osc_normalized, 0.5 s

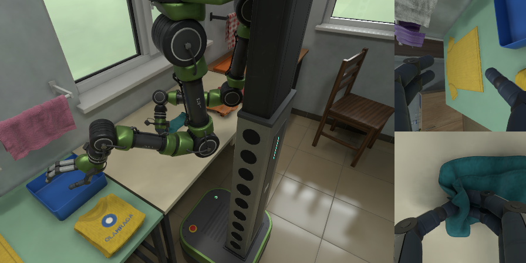R 383 42 164, 2 -5 -100, 47 -88 5, 6, tips 0 -10 139, 12 14 142, -12 13 142. L 334 562 387, 57 69 -44, -14 -45 -88, 70, tips 0 44 146, 12 -44 147, -12 -43 147. Base. Camera -326 715 979, 46 -64 -62, -82 -57 -3

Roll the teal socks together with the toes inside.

[0.015, -0.028, 0.000, -0.017, -0.017, -0.001, 0.55, 0.000, -0.075, 0.039, 0.000, 0.061, 0.025, 0.000, 0.065, 0.024, 0.000, 0.000, 0.000, 0.000, 0.000, 0.000, -0.11, 0.000, 0.000, 0.000, 0.000, 0.000, 0.000, 0.000, 0.000, 0.000, 0.000, 0.000, 0.000]
